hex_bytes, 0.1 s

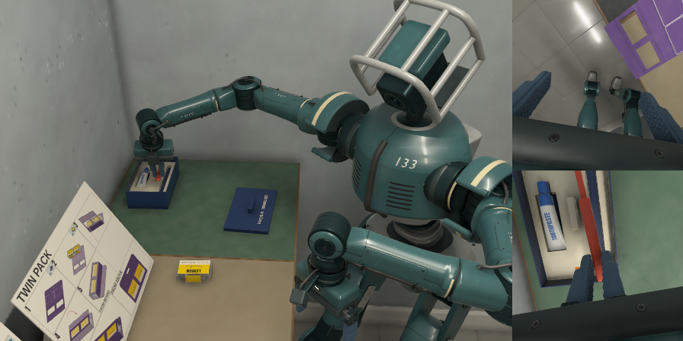R -319 950 1490, 0 97 24, 100 -1 4, 12. L 110 804 734, 0 100 0, -62 0 79, 110. Base. Camera 1061, -1 54 84, 100 2 0

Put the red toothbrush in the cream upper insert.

7F97FF88D7F380C85FFFD800800800800800800000800800800
